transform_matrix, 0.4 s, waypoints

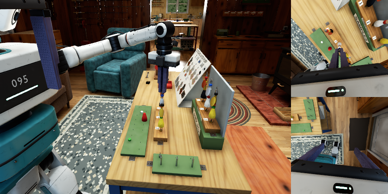R 359 -169 1199, 0 0 -100, 0 -100 0, 128. L 459 413 985, 0 0 -100, 98 -22 0, 8. Base. Camera 606 -350 1318, -26 86 -43, 96 29 0
right matrix: 1.000 0.000 0.002 0.359 0.000 -1.000 0.002 -0.169 0.002 -0.002 -1.000 1.199; gripper: 0.128
left matrix: 0.221 0.975 0.001 0.459 0.975 -0.221 0.002 0.413 0.002 0.000 -1.000 0.985; gripper: 0.008
base: 0.000 0.000 0.000

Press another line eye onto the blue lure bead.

right matrix: 1.000 -0.001 0.002 0.359 -0.001 -1.000 0.002 -0.169 0.002 -0.002 -1.000 1.199
left matrix: 0.221 0.975 0.001 0.459 0.975 -0.221 0.001 0.413 0.002 0.001 -1.000 0.978; gripper: 0.000
